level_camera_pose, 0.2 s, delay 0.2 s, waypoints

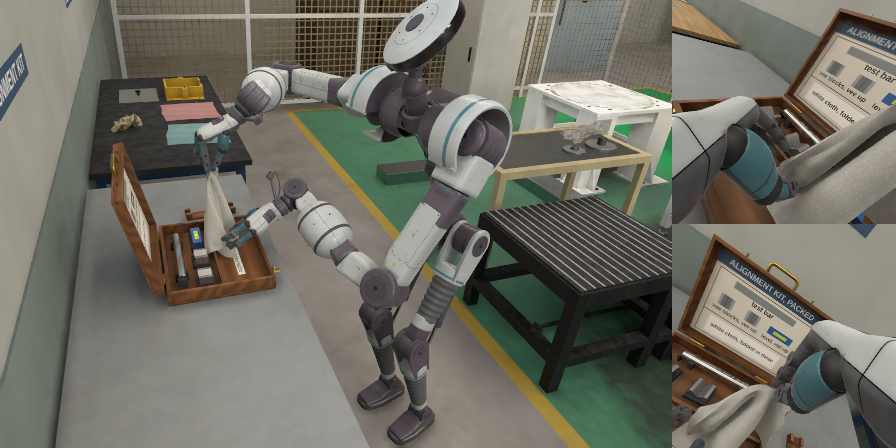R -371 664 1516, -16 99 -5, -93 -17 -33, 0, tips 22 48 153, 31 64 155, 5 58 153. L -302 872 1444, -81 57 9, 11 0 99, 42, tips 21 -27 154, 30 -89 154, 5 -89 154. Base. Camera 950, 2 49 87, 100 -4 0
R407666629484599495407483467000t500500500i500500500m500500500 L424718611419557509511500599042t500500500i500500500m500500500 B500500500

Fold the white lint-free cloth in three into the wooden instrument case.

R407666629485599495407484467000t505536483i496472487m501492495 L419721611419558509511501599042i499501500
